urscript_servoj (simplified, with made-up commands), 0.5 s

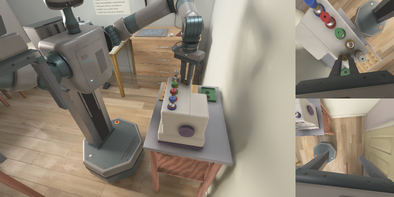R joints -2 123 30 107 -50 102 -149, 404 -447 472, 0 0 -100, 0 -100 0, 128. L joints 117 27 -110 100 -68 80 136, 591 114 261, 0 0 -100, -93 36 0, 23. Torso joints 625. Base. Camera 710 -507 693, -37 66 -66, 90 43 -7
right: servoj([-0.0430, 2.1382, 0.5198, 1.8719, -0.8774, 1.7763, -2.5985])
right: rq_move(0)
left: servoj([2.0376, 0.4777, -1.9130, 1.7492, -1.1845, 1.3958, 2.3690])
left: rq_move(209)
set_torso([0.625])
set_base([0.000, 0.000, 0.0000])

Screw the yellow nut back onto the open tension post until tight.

left: servoj([2.0516, 0.4768, -1.9047, 1.7381, -1.1680, 1.4146, 2.3604])
left: rq_move(218)
set_base([0.000, 0.000, 0.0002])
